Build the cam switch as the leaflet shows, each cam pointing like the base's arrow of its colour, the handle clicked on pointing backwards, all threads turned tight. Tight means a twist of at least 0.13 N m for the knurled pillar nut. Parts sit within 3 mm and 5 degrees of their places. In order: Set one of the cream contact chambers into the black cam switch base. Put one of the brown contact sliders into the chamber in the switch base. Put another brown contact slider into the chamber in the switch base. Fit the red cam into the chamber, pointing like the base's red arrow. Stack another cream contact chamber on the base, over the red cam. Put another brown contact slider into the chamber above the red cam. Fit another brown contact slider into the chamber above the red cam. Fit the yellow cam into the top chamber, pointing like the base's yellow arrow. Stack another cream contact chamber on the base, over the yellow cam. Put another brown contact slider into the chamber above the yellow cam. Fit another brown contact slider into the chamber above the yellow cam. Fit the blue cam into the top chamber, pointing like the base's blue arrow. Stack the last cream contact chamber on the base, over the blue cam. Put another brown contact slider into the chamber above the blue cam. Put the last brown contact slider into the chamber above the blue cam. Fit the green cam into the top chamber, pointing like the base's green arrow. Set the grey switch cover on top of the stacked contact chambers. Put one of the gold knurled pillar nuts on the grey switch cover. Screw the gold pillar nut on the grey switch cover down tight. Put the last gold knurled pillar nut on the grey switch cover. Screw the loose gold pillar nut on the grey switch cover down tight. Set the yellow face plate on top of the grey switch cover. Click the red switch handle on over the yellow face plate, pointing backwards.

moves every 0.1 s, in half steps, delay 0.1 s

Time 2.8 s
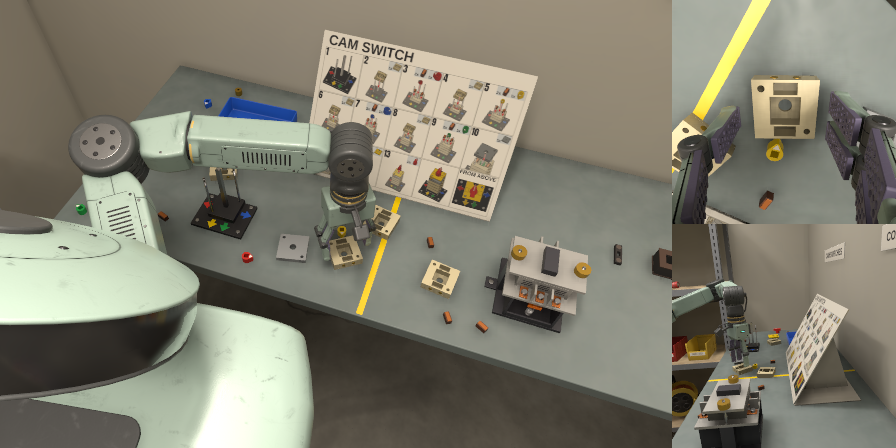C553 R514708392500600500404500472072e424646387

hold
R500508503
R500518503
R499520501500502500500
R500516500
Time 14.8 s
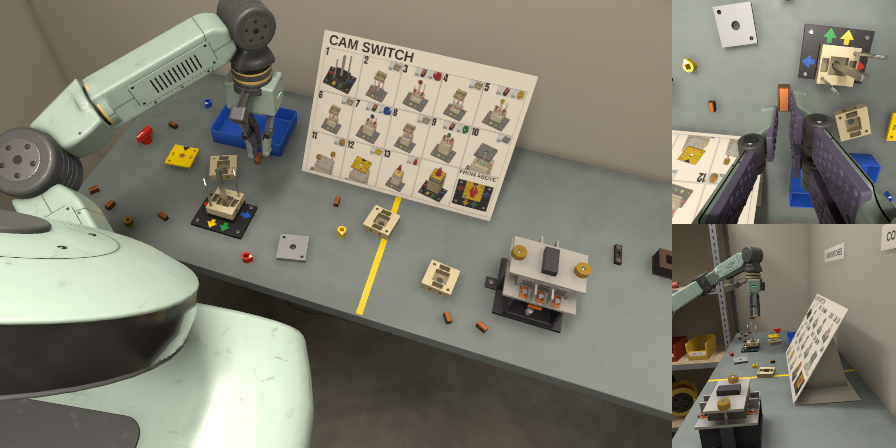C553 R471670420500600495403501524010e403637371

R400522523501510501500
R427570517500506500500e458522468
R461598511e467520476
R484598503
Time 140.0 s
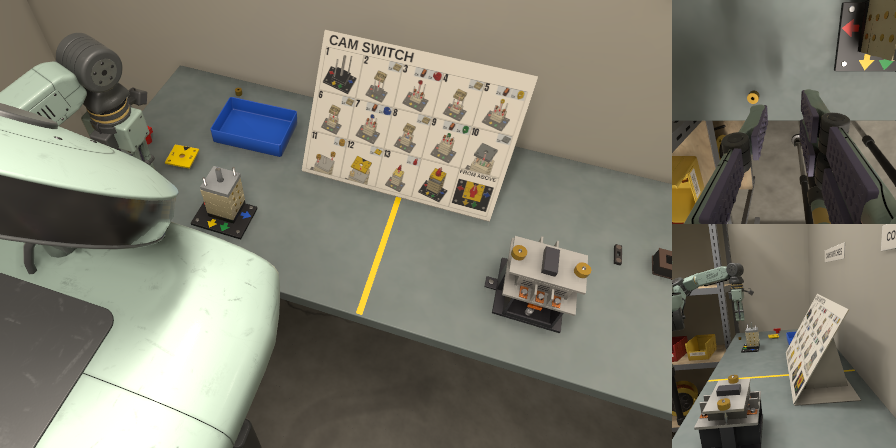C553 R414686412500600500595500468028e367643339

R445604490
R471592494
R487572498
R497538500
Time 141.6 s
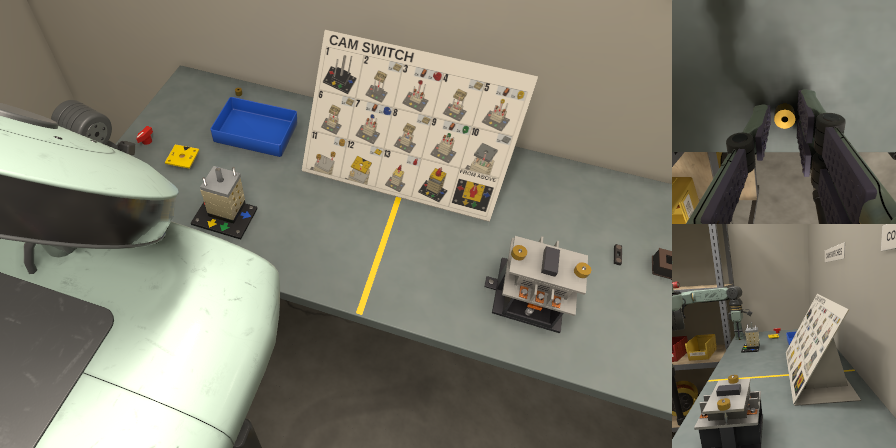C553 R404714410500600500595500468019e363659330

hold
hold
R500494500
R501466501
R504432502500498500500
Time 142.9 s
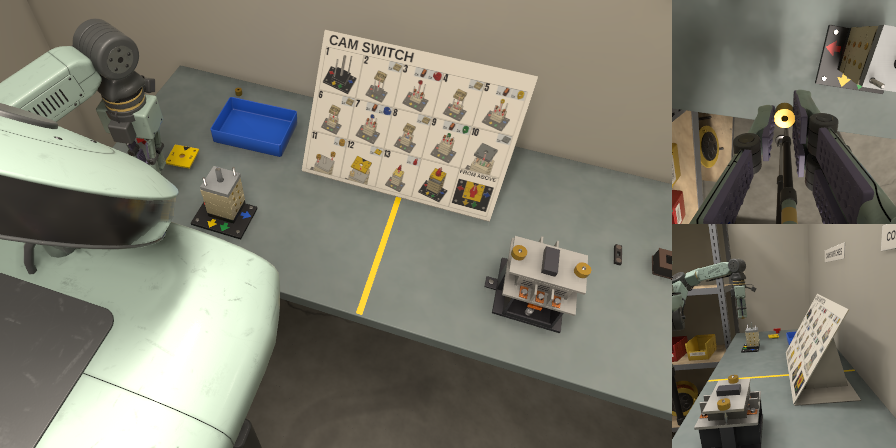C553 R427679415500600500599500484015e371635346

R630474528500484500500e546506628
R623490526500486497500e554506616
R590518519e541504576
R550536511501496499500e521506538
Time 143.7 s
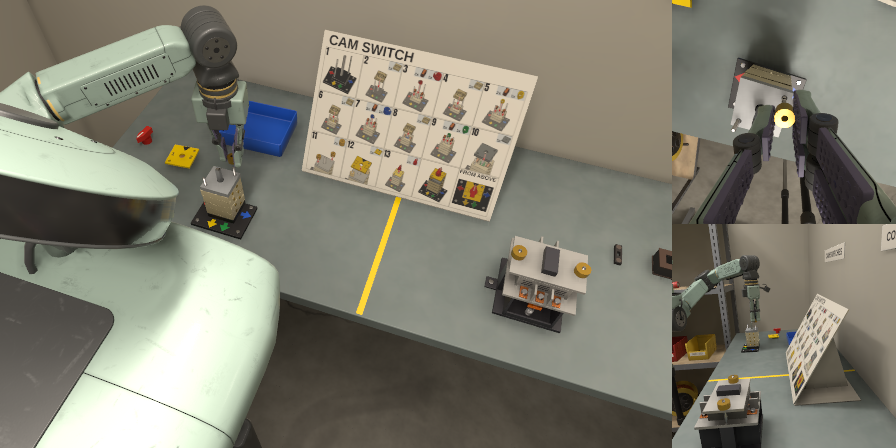C553 R460679422500600500600500497015e384635376

hold
R500506500
R500512500
R500516500
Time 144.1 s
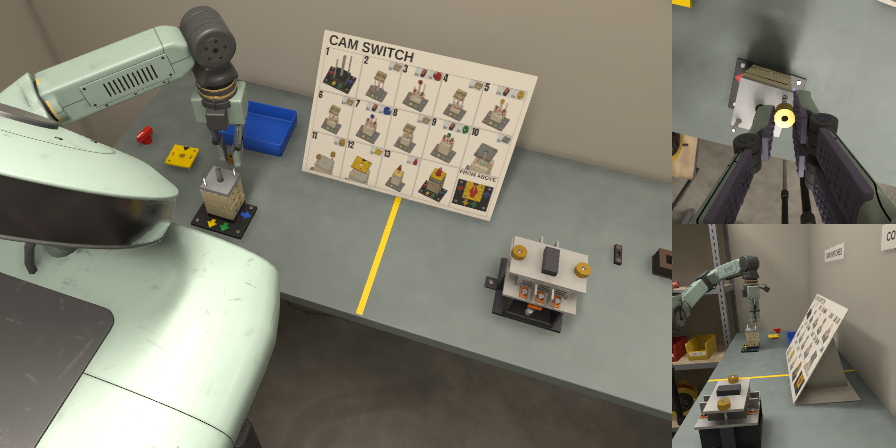C553 R460679422500600501600500497015e384635376

R500518500
R500518500
R500516500
R499520499
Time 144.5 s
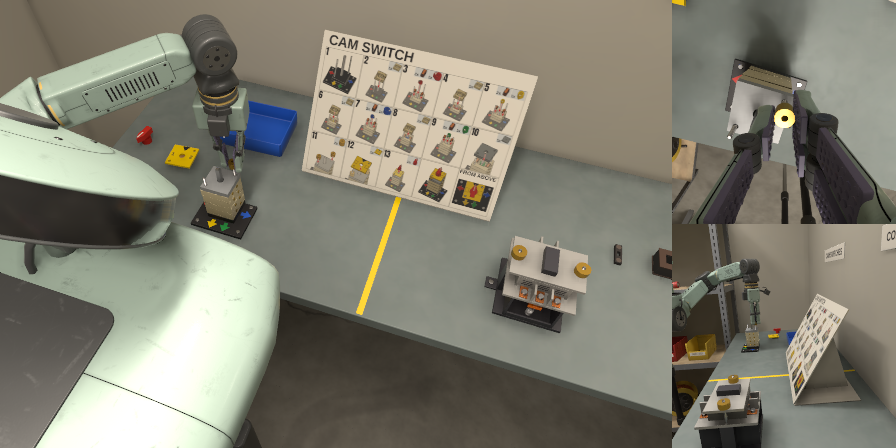C553 R460683422500600500600500497015e383637376

R500524500
R500520500
R500512500
R500506500
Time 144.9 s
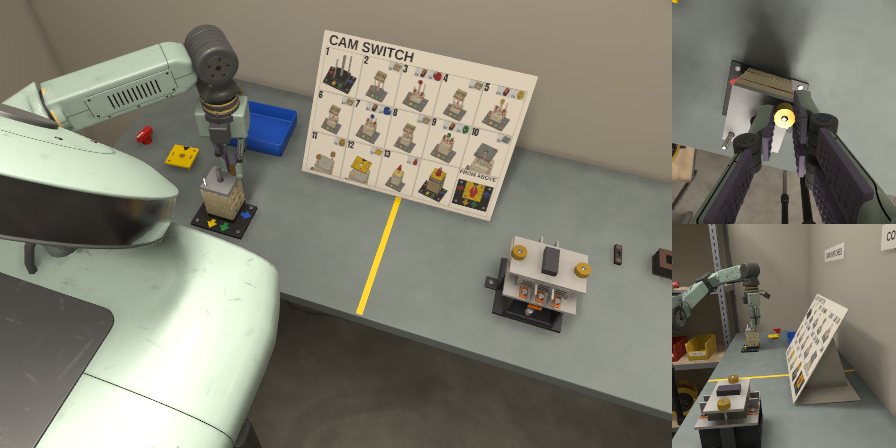C553 R460687422500600500600500497015e382638376

hold
hold
R499500501500506500496
R500500503500518500500
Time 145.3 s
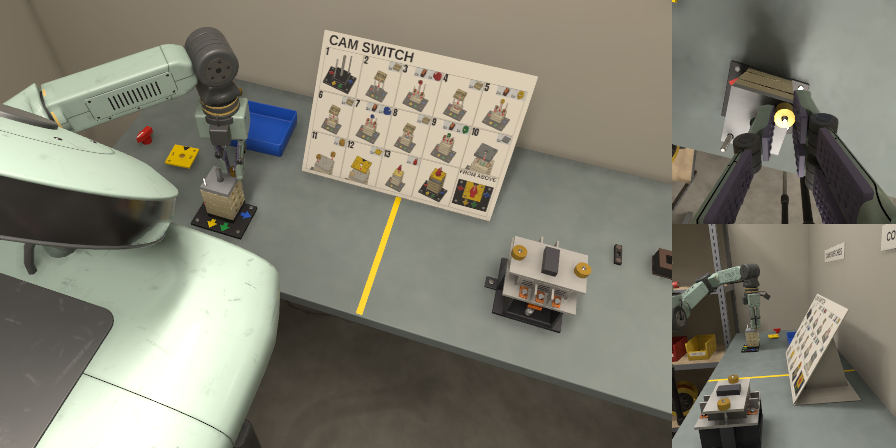C553 R460688422500600500600500497015e382638376

R500500503500558500500
R501500501500598500500
R501500501500622500500e498526513
R500500500500628500500e500512506
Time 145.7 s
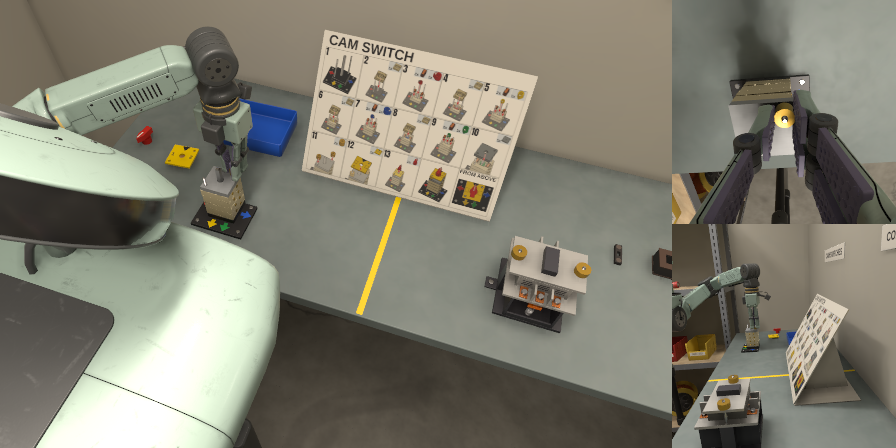C553 R460688422500600500587500451015e382643379

R500500500500626500500e497504500
R500500500500618500510e500504503
R500500500500572500506
R500500500500514500500e502490496
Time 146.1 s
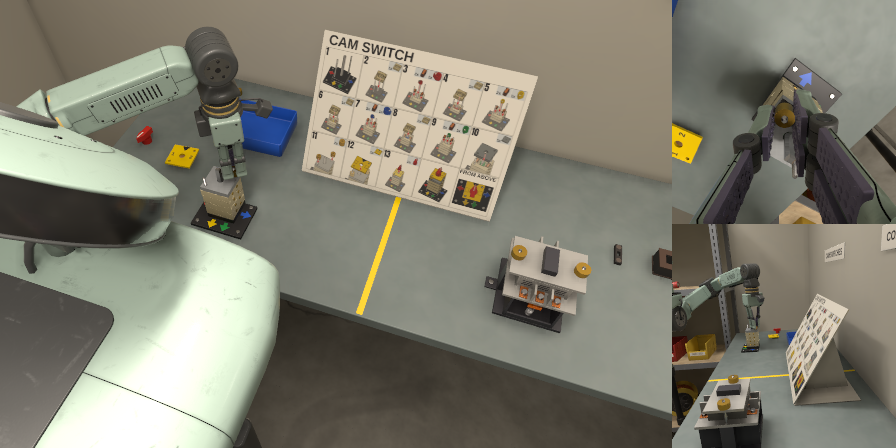C553 R460688422500600500522500402017e382645380

R500500500500448500500
R500498500500402500500
R500498500500378500500
R500500500500372500500e506468486
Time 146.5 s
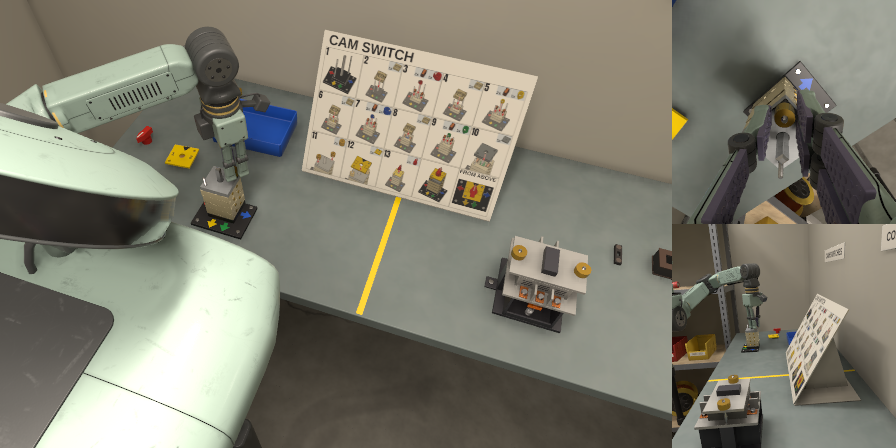C553 R460687422500600500559500419021e382640377

R499500501500372500500e499500499
R500500500501380499490e497504500
R500500500500428500500
R500500500500486500500
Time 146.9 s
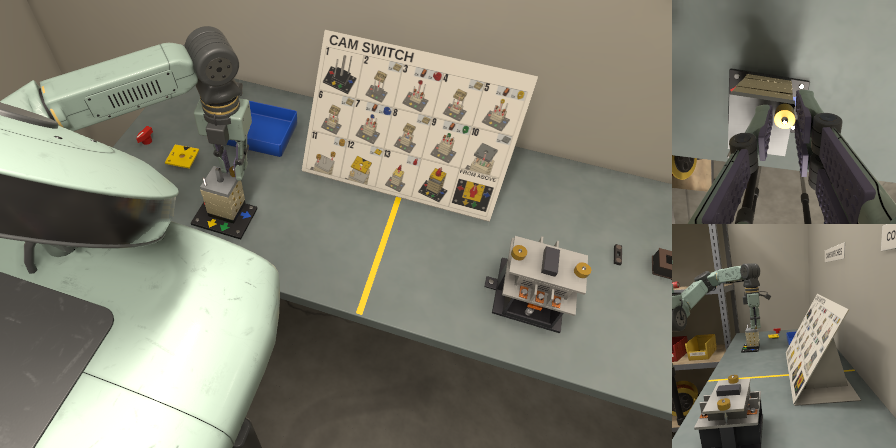C553 R460687422500600500600500491016e383636375

R500500500500552500500
R500500500500600500500
R500500500500622500500
R500500500500624500500e498534515
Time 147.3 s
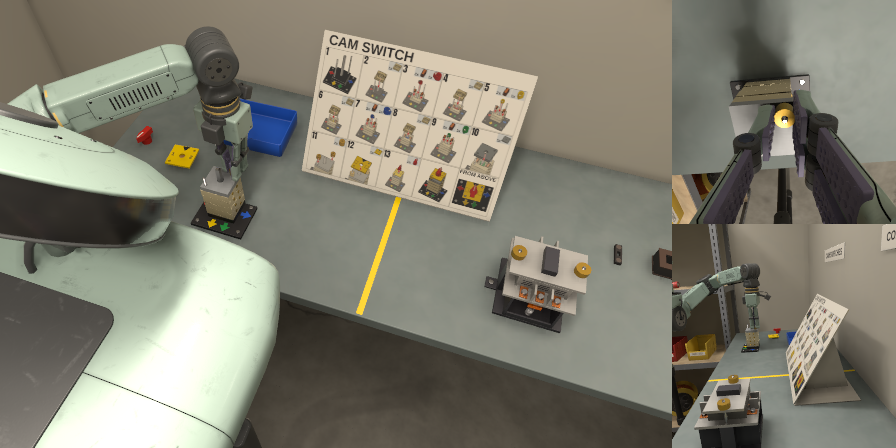C553 R460688422500600500587500450015e382640378

R500500500499628499500e500518508
R500500500500618500510e500496497
R500500500500570500506
R500500500500512500500
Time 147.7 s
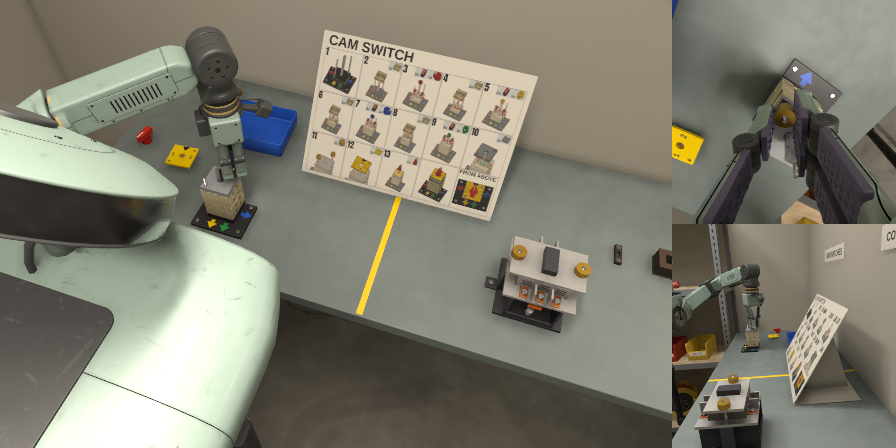C553 R460688422500600501521501402018e382645380

R500500500500448500500
R500500500500400500500
R499500499500378500500e505452476
R500500500499372499500e502472485
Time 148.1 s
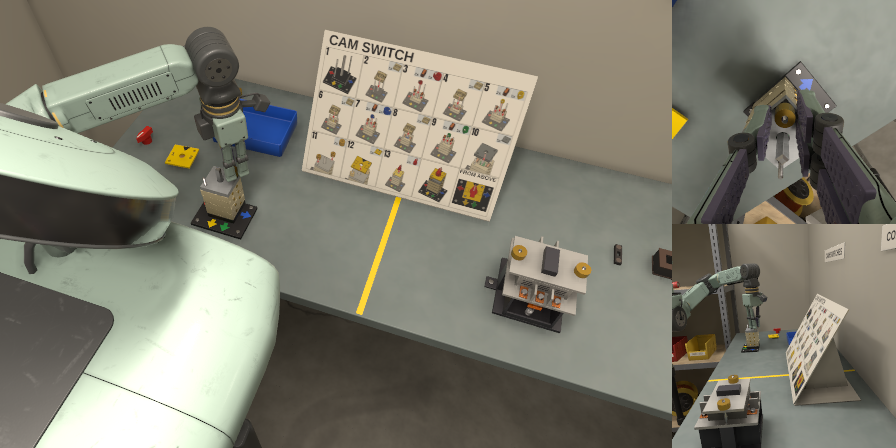C553 R460688422500600501560501420021e382640377

R500500500499374499500e500496497
R500500500500382500490e502492496
R500500500500428500500
R500500500500486500500
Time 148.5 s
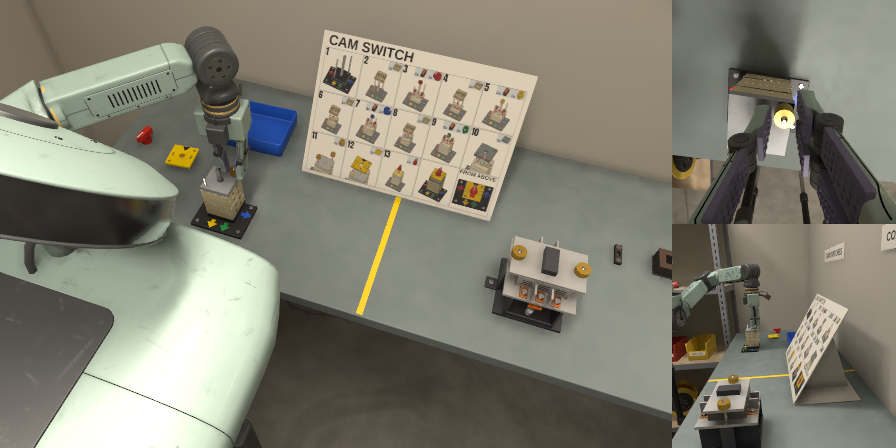C553 R460688422500600500600500491020e383636375

R500500500500552500500
R500500500500600500500
R500500500500622500500
R500500500500628500500e495540518
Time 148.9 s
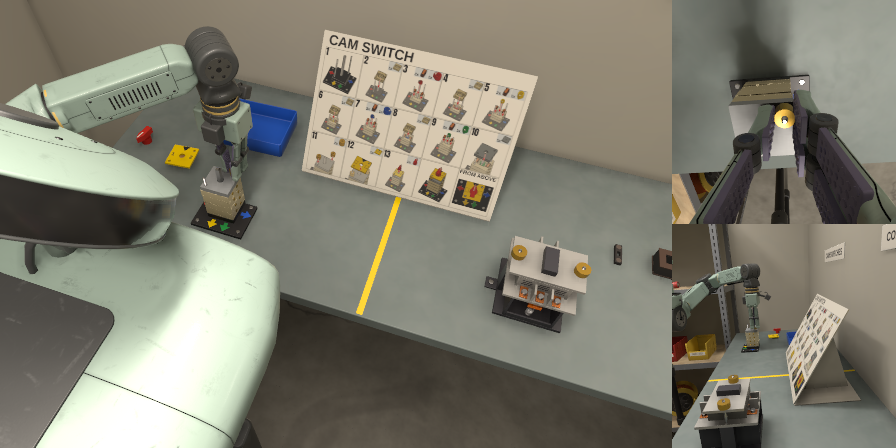C553 R460688422500600500587500451015e382640377

R500500500500628500500e499522511
R500500500500616500510e497498497
R500500500500572500506e499488493
R500500500500514500500
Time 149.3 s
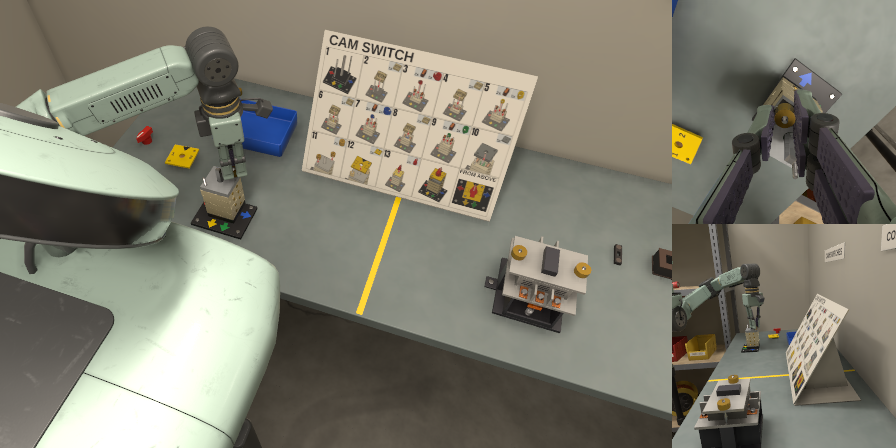C553 R460688422500600500521500402018e382645380

R500500500500448500500
R500500500500400500500
R500500500500376500500e505462482
R500498500500374500500e504472486
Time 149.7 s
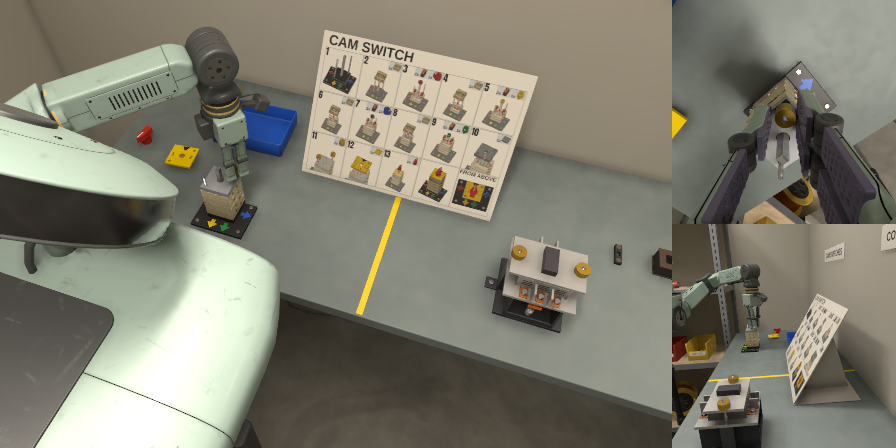C553 R460688422500600500560500420021e382639377

R499500501500374500500e499494496
R500500500500382500500e499500499
R500500500500422500500
R500500500500468500500e500500500
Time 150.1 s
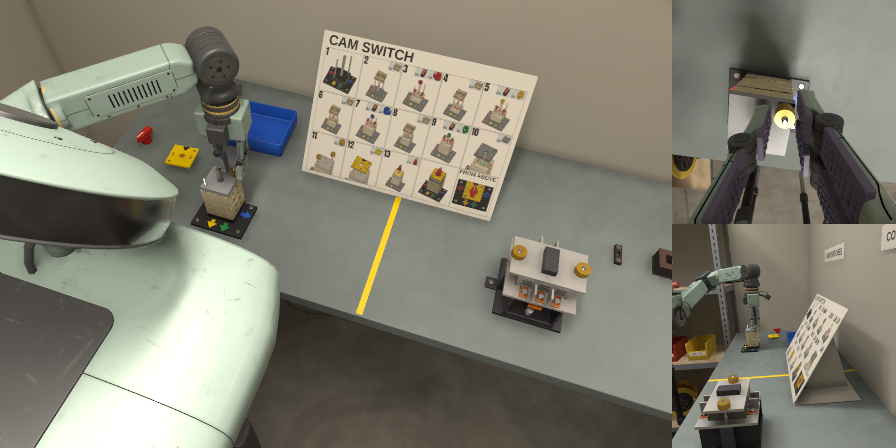C553 R460688422500600500600500492021e383636375

hold
hold
R500500500500508500490
R500500500500520500500
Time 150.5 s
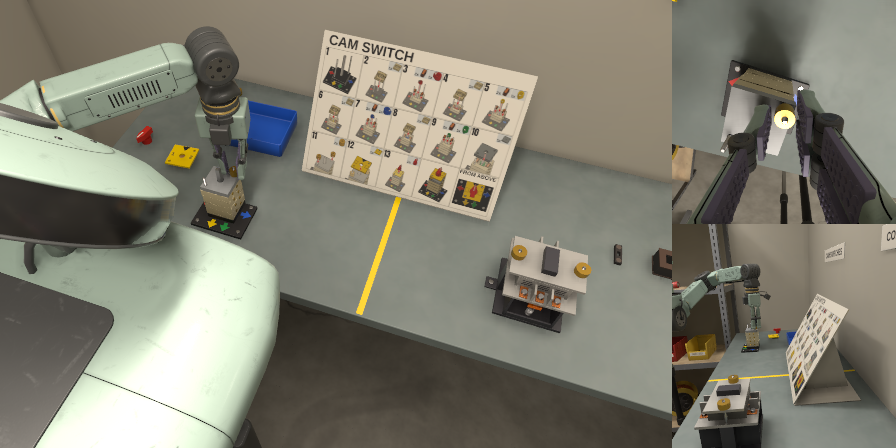C553 R460688422500600500600500497021e383636375

R500500500500558500500
R500500500500598500500
R500500500500620500500
R500500500500628500500e498528513
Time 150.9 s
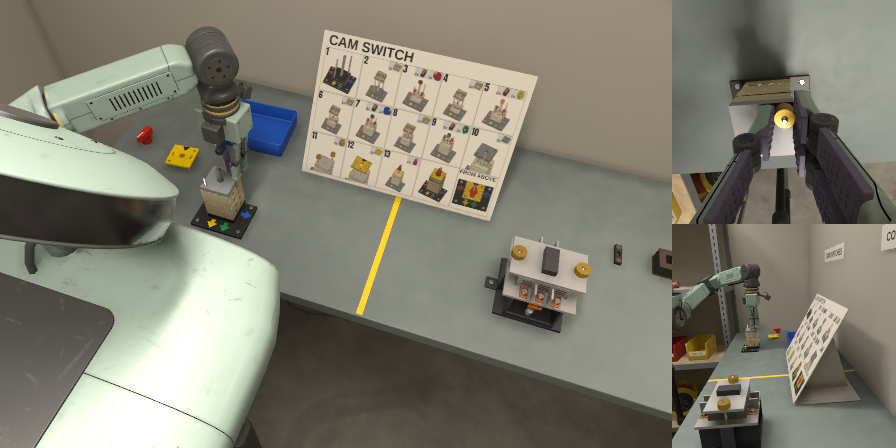C553 R460688422500600500587500451015e382641378

R500500500500628500500e500506503
R500500500500618500510e499498499
R500500500500570500506
R499500499500514500500
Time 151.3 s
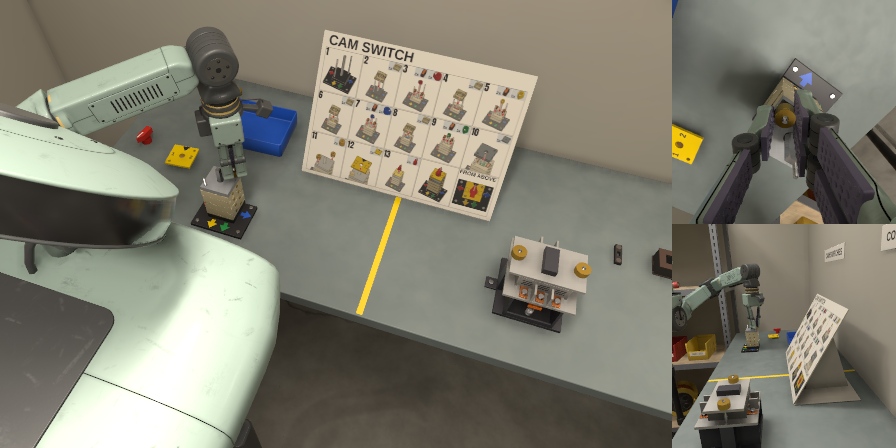C553 R460688422500600500521500402019e382645380

R500500500500448500500
R500500500500400500500
R500498500500376500500
R500498500500374500500e504468483
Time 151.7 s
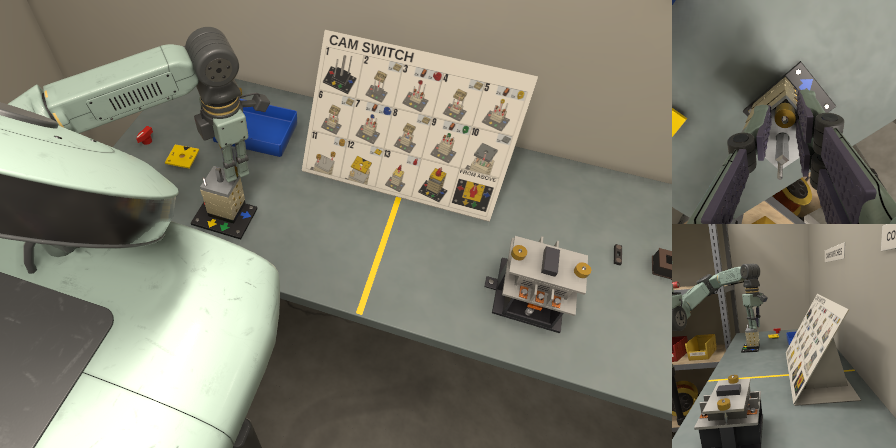C553 R460688422500600500560500420021e382640378

R500500500500372500500e500496497
R500502500500382500490e499500499
R500500500500430500500
R500500500500488500500
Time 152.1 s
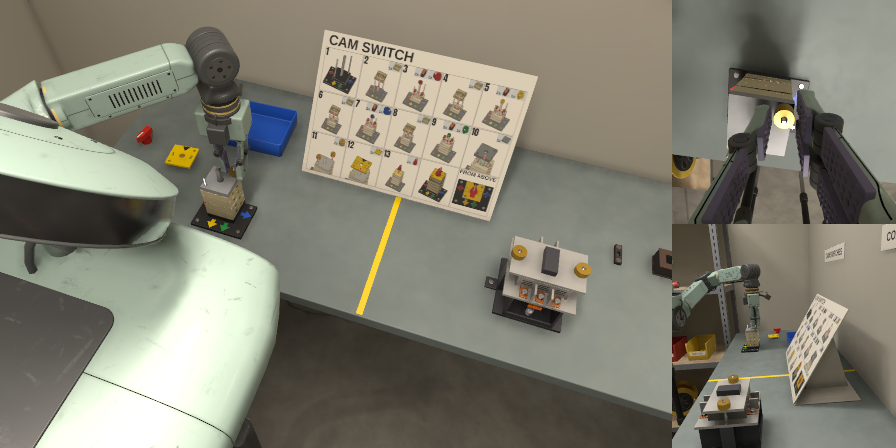C553 R460688422500600500600500491018e383636376

R500500500500554500500
R500500500500600500500
R500500500500622500500
R500500500499626499500e496532514
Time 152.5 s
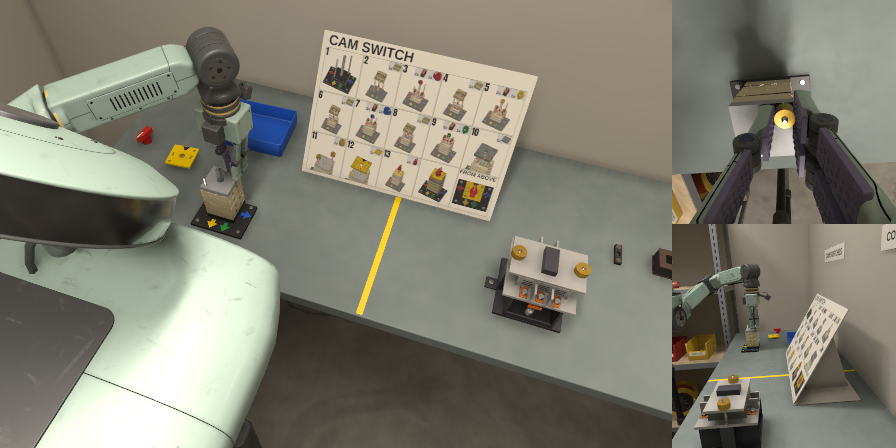C553 R460688422499600500587501450015e382640378

R500500500499626499500e498518507
R500500500500620500510e499498499
R500500500500572500506
R497500500500514500500
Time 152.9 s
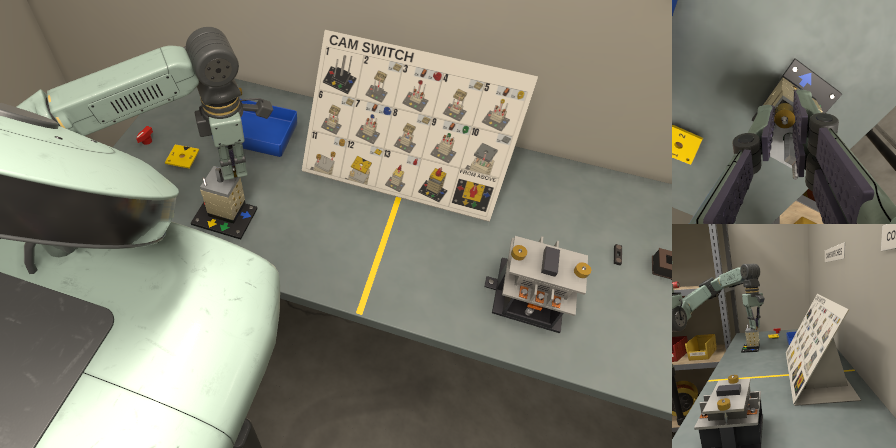C553 R460688422500600500521500402017e382645380

R500500500500448500500
R500500500500400500500
R500498500500376500500e505450476
R500498500500372500500e504468483
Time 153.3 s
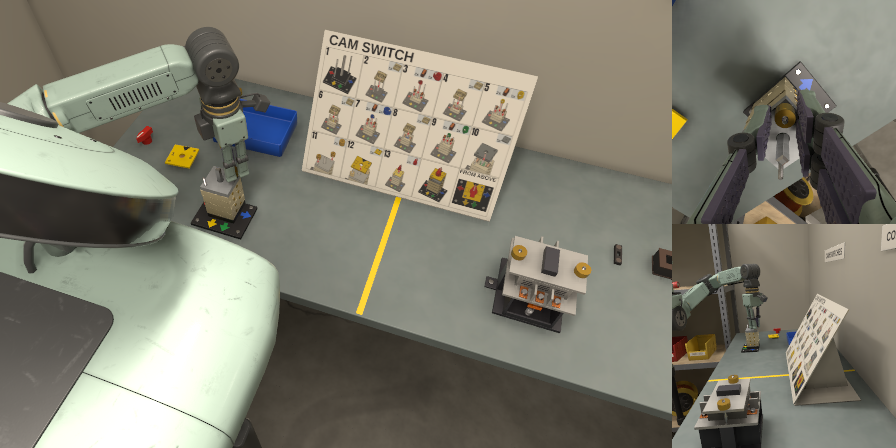C553 R460688422500600500559500420021e382640377

R500500500500372500500e503488494
R500500500500380500490e500492494
R500500500500426500500
R500500500500486500500
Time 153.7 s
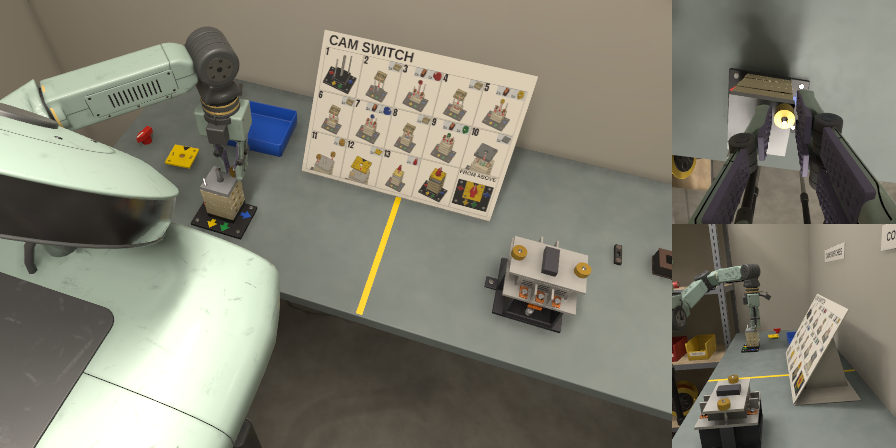C553 R460688422500600500600500491017e383635375

R500500500500554500500
R500500500500600500500
R500500500500622500500
R500500500500626500500e495540518
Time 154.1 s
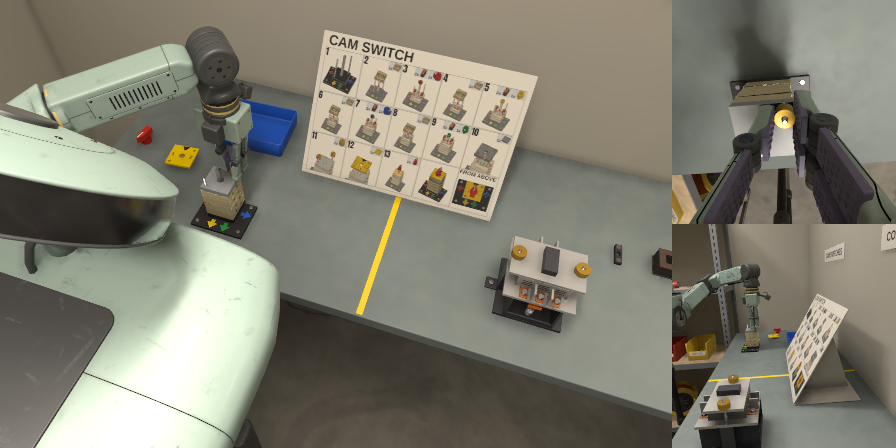C553 R460688422500600500587500451015e382640377

R500500500500628500500e501524513
R499500499500618500510e501498499
R497500500500572500506e500486492
R497500500500514500500
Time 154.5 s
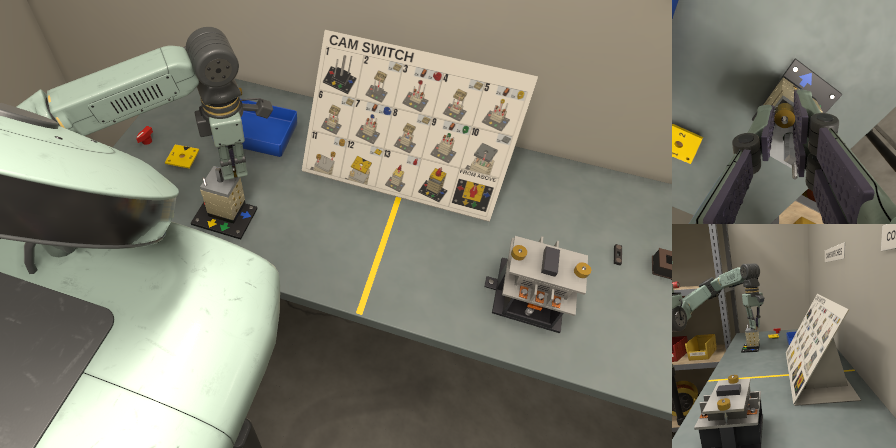C553 R460688422500600501521501402018e382645380

R500500500500448500500
R501500499499400499500
R500500500500376500500e505466485
R500500500500374500500e503476489
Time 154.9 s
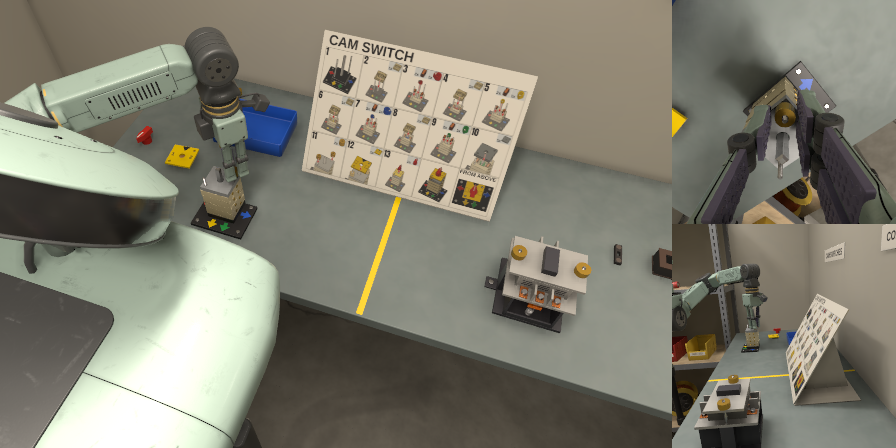C553 R460688422500600500560500420021e382639377

R501500501500374500500e500494497
R500500500500380500500e500496497
R500500500500422500500e499504501
R500500500500468500500
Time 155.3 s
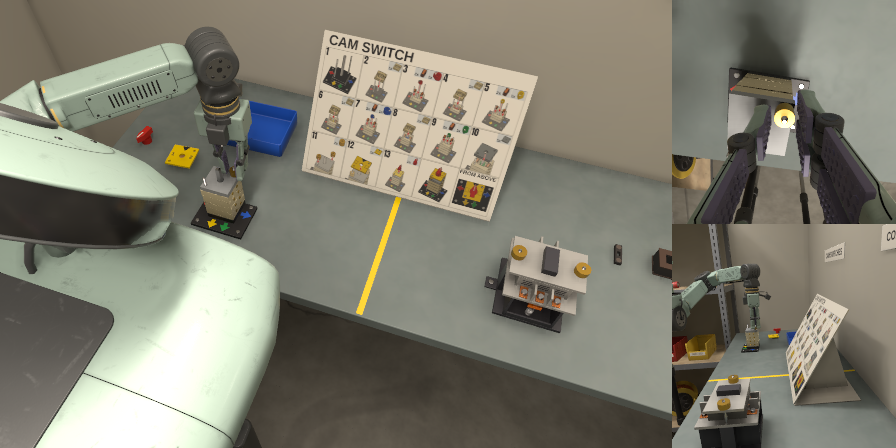C553 R460688422500600500600500491021e383636375

hold
hold
R500500500500508500490
R500500500500520500500
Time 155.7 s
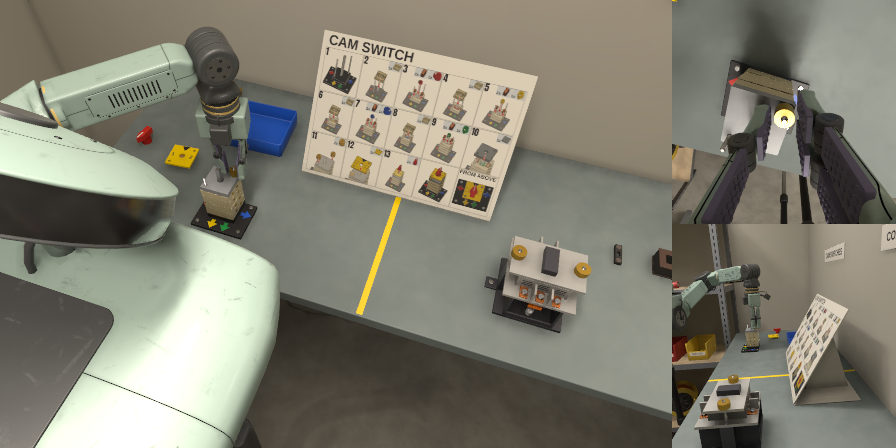C553 R460688422500600500600500497021e383636376

R500500500500558500500
R500500500500598500500
R500500500500620500500
R500500500500628500500e498528513
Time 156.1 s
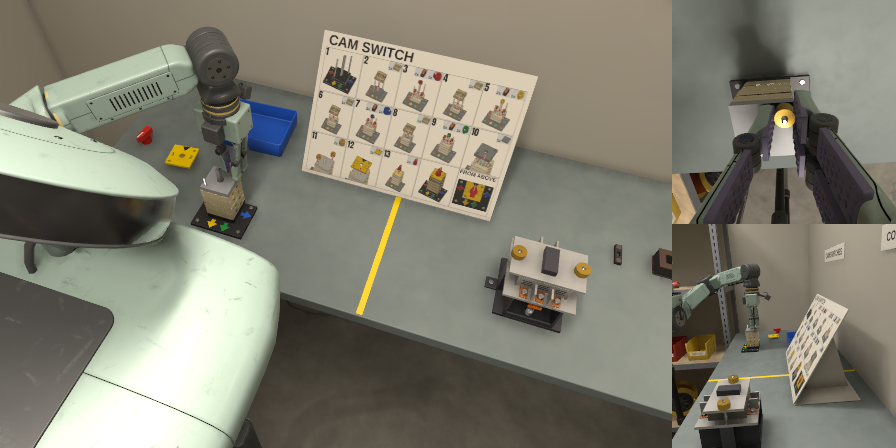C553 R460688422500600500587500451015e382641378

R500500500500628500500e500506503
R500500500500618500510e499500499
R500500500500570500506
R500500500500514500500
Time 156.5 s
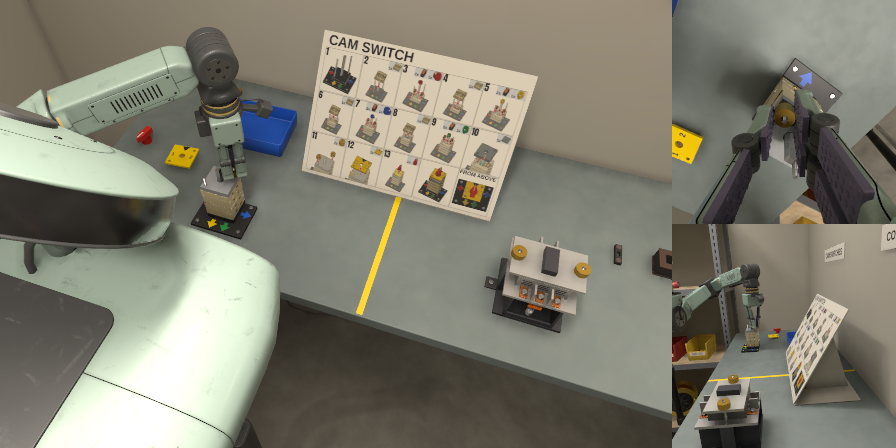C553 R460688422500600500521500402019e382645380

R500500500500448500500
R500500500500402500500e504448475
R499500499500378500500
R500500500500372500500e502470485
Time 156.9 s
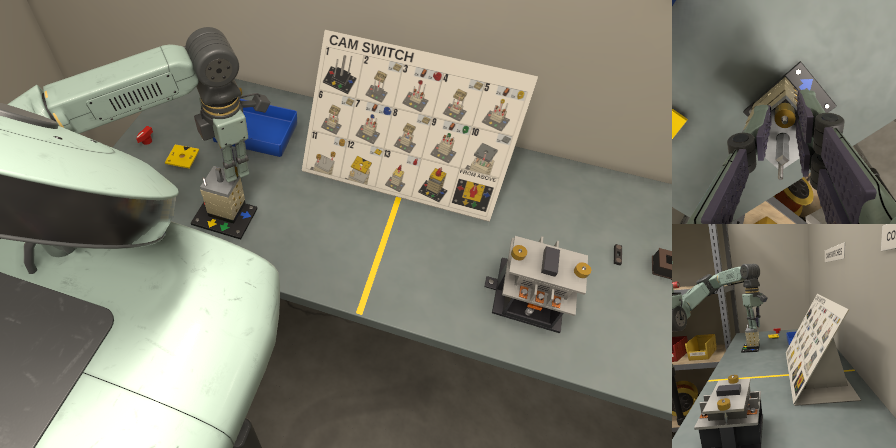C553 R460688422500600500560501420021e382640378

R500500500499374499500e500494497
R501500501499382499490e501500501
R499500501500428500500
R500500500501486501500
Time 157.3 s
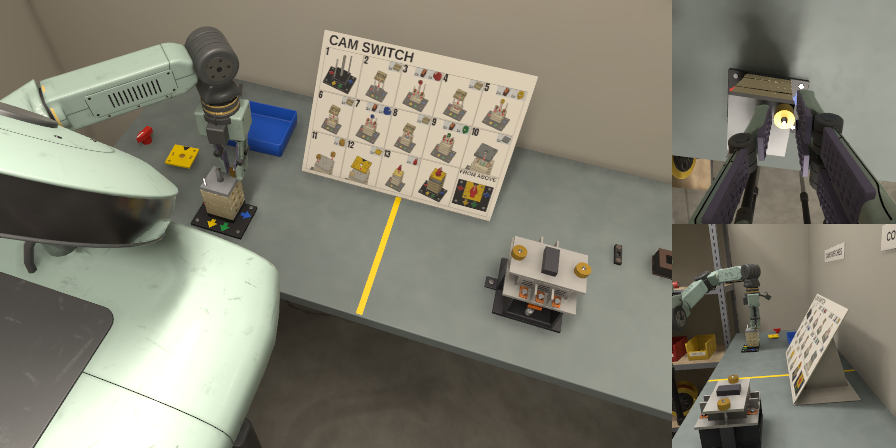C553 R460688422500600500600500491018e383636375

R500500500500552500500
R500500500500600500500
R500500500500624500500
R499500499500626500500e496538517
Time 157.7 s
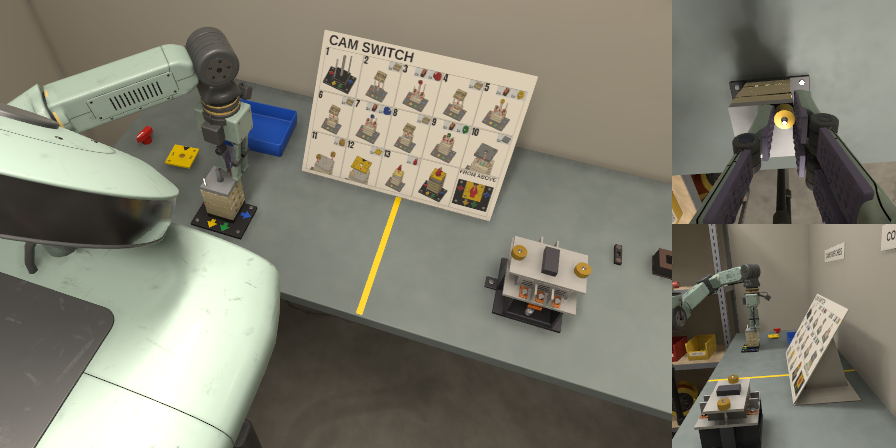C553 R460688422500600500587500450015e382640377

R499500499500626500500e498518507
R499500499500616500510e497500497
R497500500500572500506
R499500501500512500500e502484493
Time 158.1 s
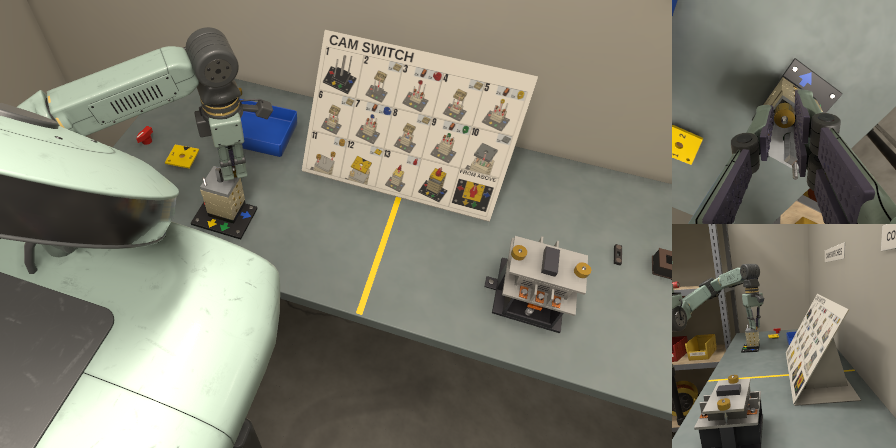C553 R460688422500600500521500402020e382645380

R501500501500448500500
R500500500500402500500
R500500500500376500500e505456479
R500498500500372500500e505472488
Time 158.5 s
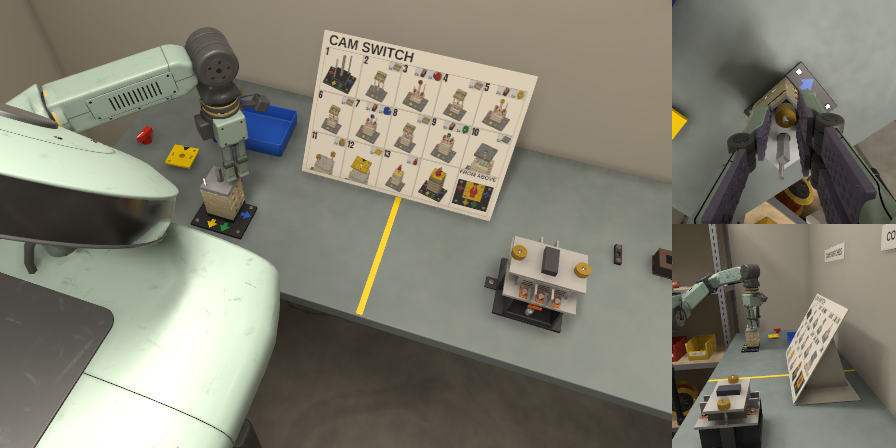C553 R460688422500600501559501420021e382639377

R500500500499372499500e500496497
R500500500500380500490e499494496
R500500500500428500500
R500498500500488500500
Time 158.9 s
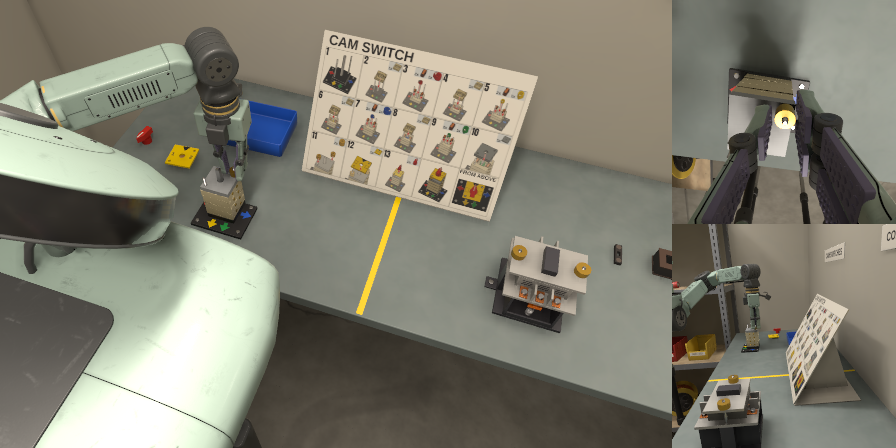C553 R460688422500600500600500491017e383636375

R500500500500554500500
R500500500500600500500
R500500500500622500500
R500500500500626500500e495542518
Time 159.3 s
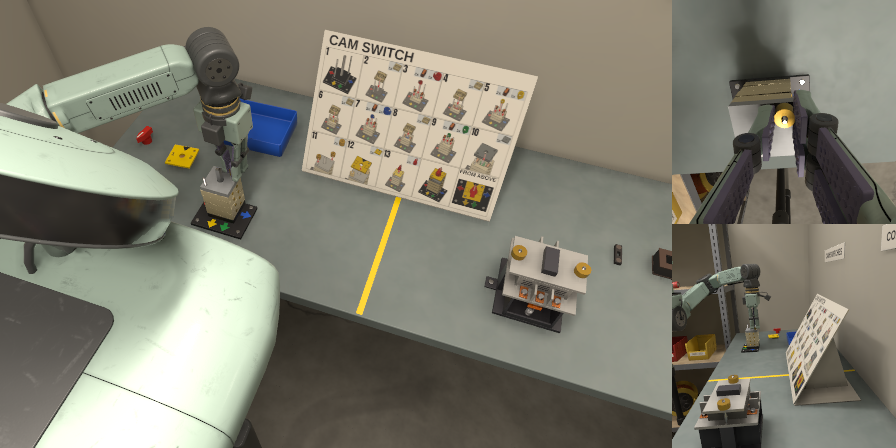C553 R460688422500600500586500450015e382640377

R500500500500624500500e498518507
R500500500500618500510e499494496
R500500500500572500506
R500500500500512500500
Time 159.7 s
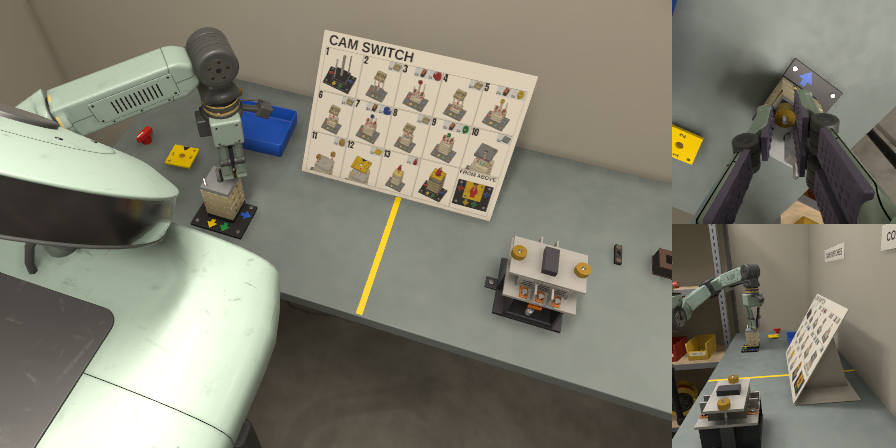C553 R460688422500600500521500402019e382645380

R500500500500448500500e502468485
R500500500500400500500
R500498500500378500500e502464482
R500500500499374499500e502478487
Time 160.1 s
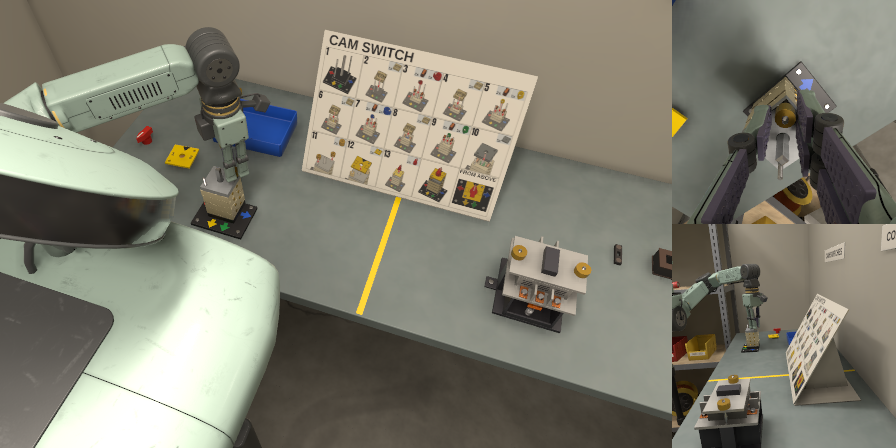C553 R460688422499600500560501420021e382638377

R499500501501374499500e499498496
R500500500500380500500e499500499
R501500499500422500500e500504503
R500500500500470500500
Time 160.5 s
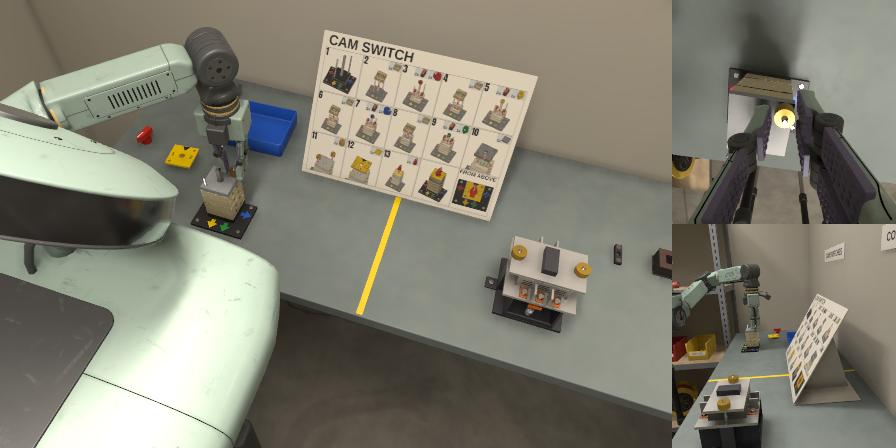C553 R460688422500600500600500492021e383636375

hold
hold
R500500500500506500490
R500500500500520500500
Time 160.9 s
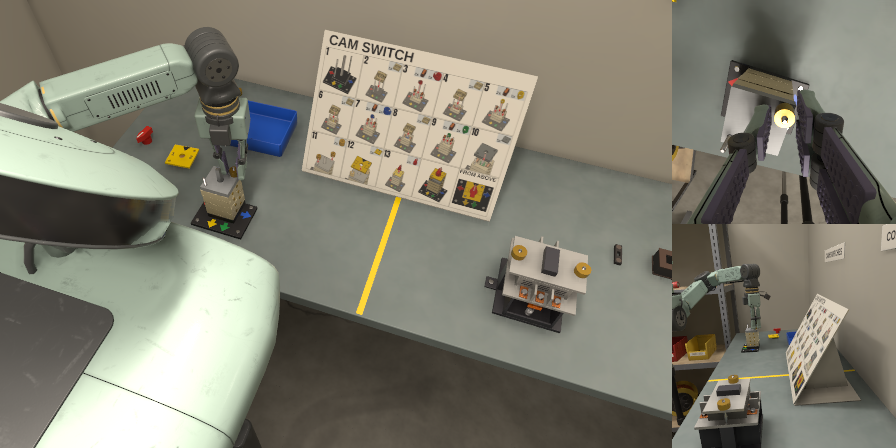C553 R460688422500600500600500497021e383636375

R500500500500560500500
R500500500500598500500
R500500500500622500500
R500500500500626500500e499528514
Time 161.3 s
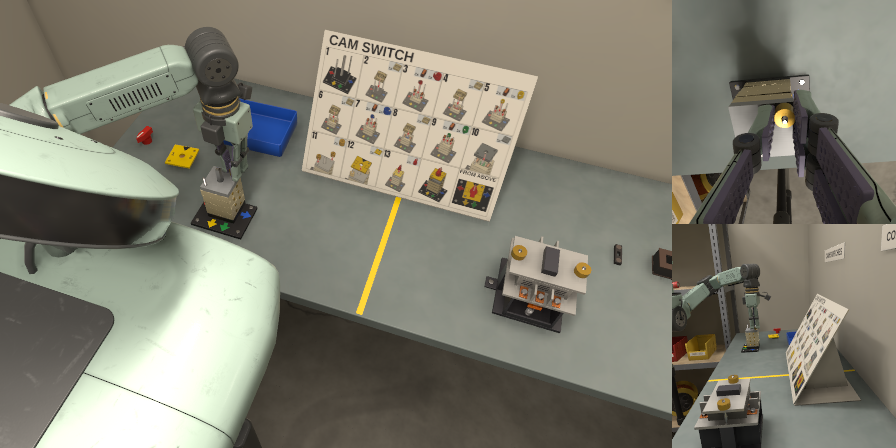C553 R460688422500600500587500450015e382641378

R500500500500626500500e500506503
R500500500500616500510e500494497
R500500500500570500506
R499500501500518500500
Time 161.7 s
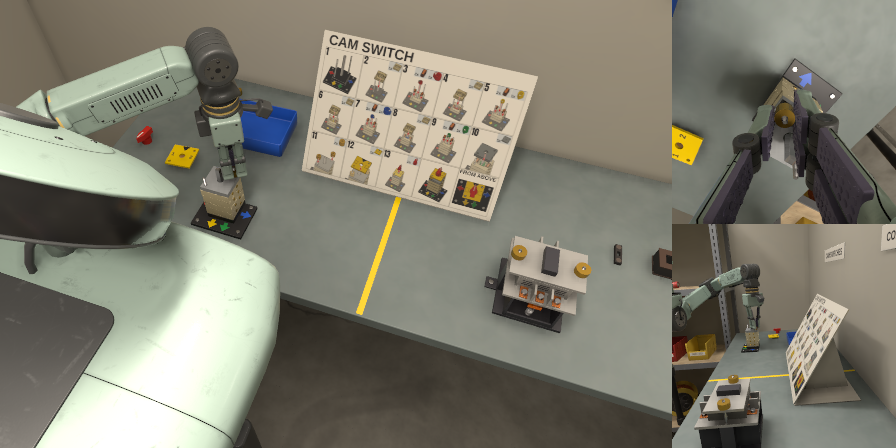C553 R460688422500600500521500402017e382645380

R500500500500480500500
R500500500500464500500
R499500499500458500500
R500500500500458500500
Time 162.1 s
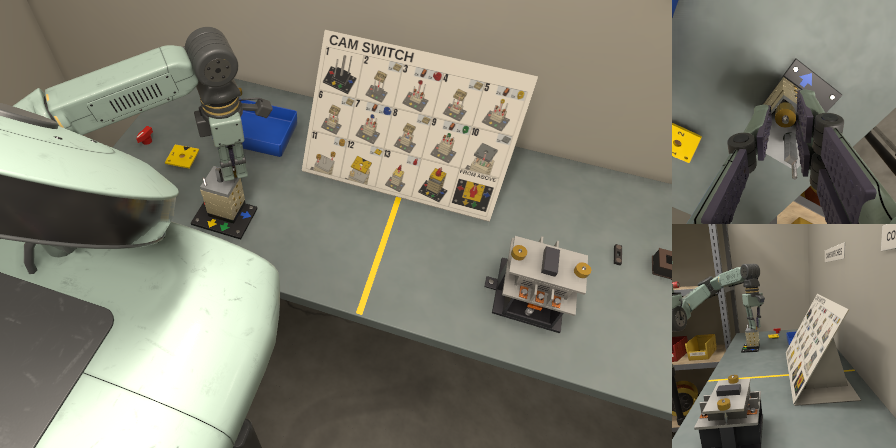C553 R460688422500600500533500406021e382643379

R500500500500456500500
R500500500500452500500
R500500500500426500500
R500500500500396500500e503480492
